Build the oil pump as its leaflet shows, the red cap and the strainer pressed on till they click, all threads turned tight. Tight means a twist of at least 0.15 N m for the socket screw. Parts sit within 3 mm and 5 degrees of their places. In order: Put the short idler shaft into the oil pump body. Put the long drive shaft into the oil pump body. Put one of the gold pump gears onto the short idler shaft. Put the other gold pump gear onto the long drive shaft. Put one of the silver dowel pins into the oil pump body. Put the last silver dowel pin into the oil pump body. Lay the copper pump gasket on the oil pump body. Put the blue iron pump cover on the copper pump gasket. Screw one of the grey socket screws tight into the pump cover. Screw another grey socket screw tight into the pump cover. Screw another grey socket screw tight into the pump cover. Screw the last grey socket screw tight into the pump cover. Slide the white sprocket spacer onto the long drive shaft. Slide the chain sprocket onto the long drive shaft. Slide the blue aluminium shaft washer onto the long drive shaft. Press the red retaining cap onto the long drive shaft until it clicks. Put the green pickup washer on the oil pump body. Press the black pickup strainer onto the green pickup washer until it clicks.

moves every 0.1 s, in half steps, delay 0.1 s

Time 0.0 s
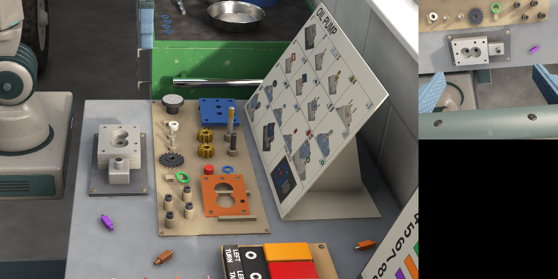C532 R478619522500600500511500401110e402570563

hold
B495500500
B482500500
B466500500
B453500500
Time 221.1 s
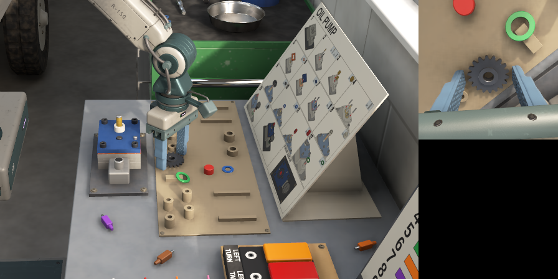C532 R490693532500600500445500416059e420584551

R500500500500500500460
R500500500500500500460
R500500500500500500490
R500500500500500500490
R500500500500500500490
hold
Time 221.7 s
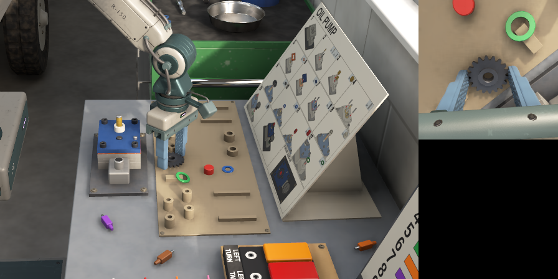C532 R490693532500600500445500416050e420584551

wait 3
R500482500
R500462500
R498436501
R490418501500498500500
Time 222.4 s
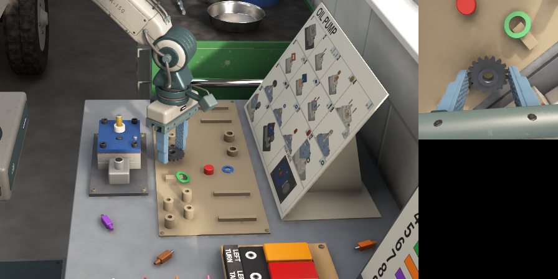C532 R490687532500600500445500416050e419583552

R467412509501494502500
R440420517501490502500
R412446527500486500500
R396472530500482500500
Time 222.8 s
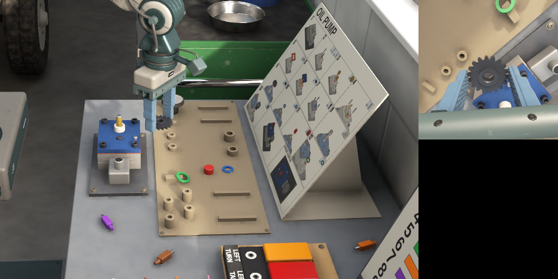C532 R481670534500600500450500414050e407577555

R407490526501484502500
R431500520501488502500
R462506511501492502500
R485506505
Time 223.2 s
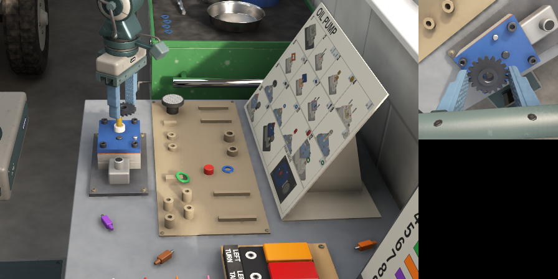C532 R464669539500600500459500409050e389571561

R498504501
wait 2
R500500500
hold
R500506500
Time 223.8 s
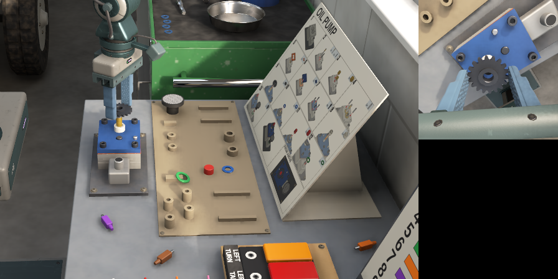C532 R463669540499600500460500408050e388571561

R500510500
R500510500
R498508501
R498512501
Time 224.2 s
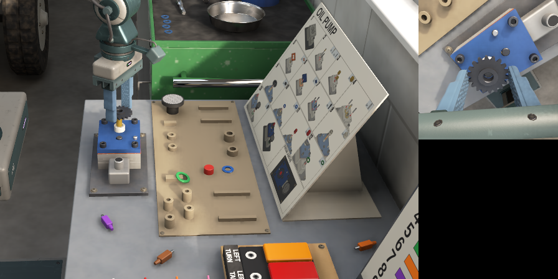C532 R463671540499600500460500408050e388571561

R500516500
R500518500
R500520500
R500518500
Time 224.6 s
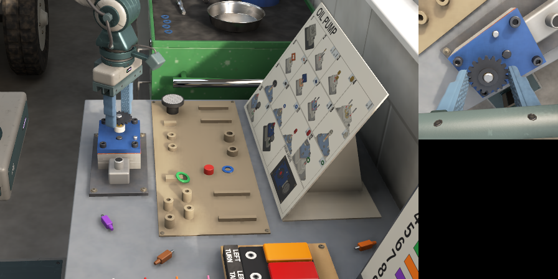C532 R463675540499600500460500408050e390572561

R500512500
R500506500
hold
hold
